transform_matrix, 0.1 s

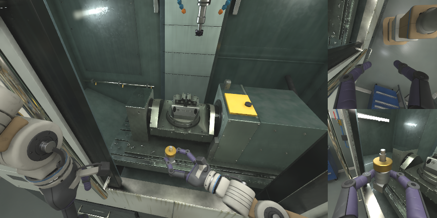R 373 -125 1152, 81 56 -17, 56 -83 0, 28, tips 0 -23 145, 0 22 146. L 264 129 1234, 1 0 -100, -100 -1 -1, 52, tips 0 35 146, 0 -34 147. Base. Head -15 40. Camera 96 -23 1628, 74 -20 -64, -26 -97 0
right matrix: 0.144 0.564 0.813 0.373 0.095 -0.826 0.556 -0.125 0.985 -0.003 -0.173 1.152; gripper: 0.028; thumb: 0.000 -0.023 0.145; index: 0.000 0.022 0.146
left matrix: 0.015 -1.000 0.006 0.264 -1.000 -0.015 -0.005 0.129 0.005 -0.006 -1.000 1.234; gripper: 0.052; thumb: 0.000 0.035 0.146; index: 0.000 -0.034 0.147
base: 0.000 0.000 0.000
head: -0.262 0.696

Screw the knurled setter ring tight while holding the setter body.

right matrix: 0.151 0.449 0.881 0.394 0.075 -0.893 0.443 -0.174 0.986 -0.001 -0.169 1.169; gripper: 0.013; thumb: 0.000 0.010 0.130; index: 0.000 -0.023 0.119
left matrix: 0.015 -1.000 0.002 0.264 -1.000 -0.015 0.000 0.129 0.000 -0.002 -1.000 1.234; index: 0.000 -0.035 0.147
